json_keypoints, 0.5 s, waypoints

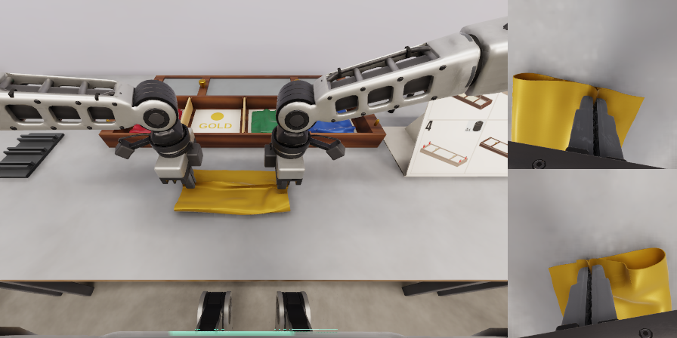R 381 -65 17, 0 0 -100, -100 0 0, 2. L 383 152 17, 0 0 -100, 100 0 0, 2. Base. Head 0 52. Camera 115 0 409, 62 0 -79, 0 -100 0
{"right": {"points": [380.6, -65.5, 137.2, 392.0, -65.4, 17.2, 369.8, -65.5, 17.1]}, "left": {"points": [383.2, 152.0, 136.6, 394.2, 151.8, 16.6, 372.1, 151.7, 16.6]}, "base": [0.0, 0.0, 0.000], "head": [0.002, 0.906]}

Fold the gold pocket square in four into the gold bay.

{"right": {"points": [386.6, -66.4, 133.0, 406.2, -66.3, 13.0, 367.9, -66.4, 12.9]}, "left": {"points": [388.8, 150.9, 133.5, 405.8, 151.7, 13.5, 371.7, 151.6, 13.5]}, "base": [0.0, -0.1, 0.000]}
